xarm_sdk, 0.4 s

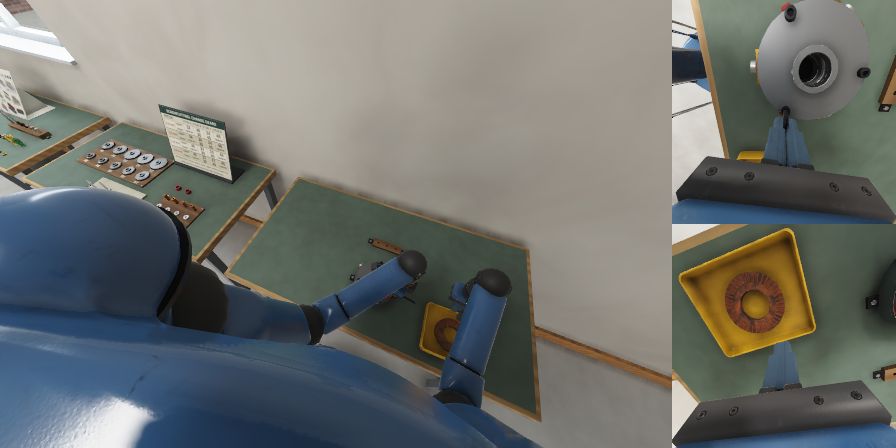R 448 -258 977, 0 0 -100, 11 99 0, 0. L 414 -55 985, 0 0 -100, 99 -14 0, 6. Base. Camera 96 28 1759, 53 23 -82, 40 -92 0
right.set_servo_cartesian([448.4, -258.1, 976.7, 179.8, -0.1, 173.5])
right.set_gripper_position(0)
left.set_servo_cartesian([414.1, -55.1, 985.0, 179.9, 0.0, 81.8])
left.set_gripper_position(50)
base.move(0.0, 0.0, 0.0)

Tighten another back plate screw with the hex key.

right.set_servo_cartesian([448.9, -257.9, 976.5, 179.8, -0.1, 173.5])
left.set_servo_cartesian([407.1, -51.2, 983.7, 180.0, -0.1, 48.8])
left.set_gripper_position(2)
base.move(0.1, 0.1, 0.0)
